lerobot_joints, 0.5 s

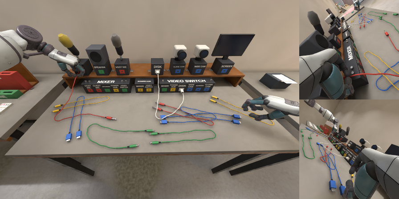R joints 126 101 -108 106 157 -46 -89, 566 -503 66, 30 40 -87, 52 69 50, 9, tips 24 37 133, 26 80 136, 9 54 93. L joints 126 61 -91 70 125 -75 -76, 812 466 126, 8 1 -100, -19 98 0, 0, tips 25 -47 133, 28 -68 135, 9 -56 79. Torso joints 327. Base. Head 0 45. Camera 246 0 479, 71 0 -71, 0 -100 0
{"right_j1.pos": 126.4, "right_j2.pos": 101.4, "right_j3.pos": -108.3, "right_j4.pos": 105.9, "right_j5.pos": 157.5, "right_j6.pos": -45.8, "right_j7.pos": -88.6, "right_grip.pos": 8, "right_thumb_x.pos": 23.9, "right_thumb_y.pos": 37.2, "right_thumb_z.pos": 133.2, "right_index_x.pos": 25.9, "right_index_y.pos": 79.6, "right_index_z.pos": 135.5, "right_middle_x.pos": 8.5, "right_middle_y.pos": 54.0, "right_middle_z.pos": 93.0, "left_j1.pos": 126.1, "left_j2.pos": 61.1, "left_j3.pos": -91.3, "left_j4.pos": 70.0, "left_j5.pos": 125.2, "left_j6.pos": -75.4, "left_j7.pos": -75.7, "left_grip.pos": 0, "left_thumb_x.pos": 24.7, "left_thumb_y.pos": -47.5, "left_thumb_z.pos": 132.9, "left_index_x.pos": 27.6, "left_index_y.pos": -67.6, "left_index_z.pos": 134.6, "left_middle_x.pos": 8.5, "left_middle_y.pos": -55.8, "left_middle_z.pos": 79.1, "t1.pos": 327.0, "forward.pos": 0.0, "left.pos": 0.0, "turn_left.pos": 0.0, "pan.pos": 0.0, "tilt.pos": 45.0}

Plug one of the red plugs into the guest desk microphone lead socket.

{"right_j1.pos": 126.3, "right_j2.pos": 100.9, "right_j3.pos": -108.6, "right_j4.pos": 105.5, "right_j5.pos": 157.6, "right_j6.pos": -45.6, "right_j7.pos": -88.8, "right_grip.pos": 8, "right_thumb_x.pos": 23.9, "right_thumb_y.pos": 37.0, "right_thumb_z.pos": 133.3, "right_index_x.pos": 25.8, "right_index_y.pos": 79.6, "right_index_z.pos": 135.5, "right_middle_x.pos": 8.5, "right_middle_y.pos": 53.9, "right_middle_z.pos": 93.0, "left_j1.pos": 126.1, "left_j2.pos": 58.1, "left_j3.pos": -91.9, "left_j4.pos": 64.9, "left_j5.pos": 125.7, "left_j6.pos": -75.5, "left_j7.pos": -77.7, "left_grip.pos": 0, "left_thumb_x.pos": 26.9, "left_thumb_y.pos": -62.7, "left_thumb_z.pos": 124.9, "left_index_x.pos": 30.8, "left_index_y.pos": -54.2, "left_index_z.pos": 126.6, "left_middle_x.pos": 8.5, "left_middle_y.pos": -55.8, "left_middle_z.pos": 78.1, "t1.pos": 328.8, "forward.pos": -0.3, "left.pos": -0.1, "turn_left.pos": 0.0, "pan.pos": 0.0, "tilt.pos": 45.0}
